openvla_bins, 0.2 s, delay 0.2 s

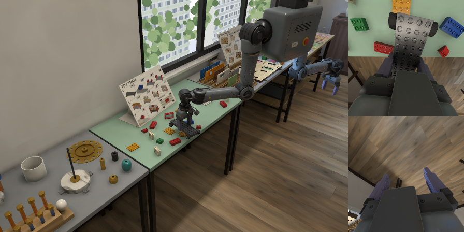R 1163 -191 2140, 0 84 55, 33 52 -79, 94. L 63 62 1731, 0 84 54, 78 -34 53, 63. Base. Camera 1080, 0 -84 -54

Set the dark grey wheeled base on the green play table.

128 128 128 128 128 128 255 147 106 161 129 168 152 144 128 128 128
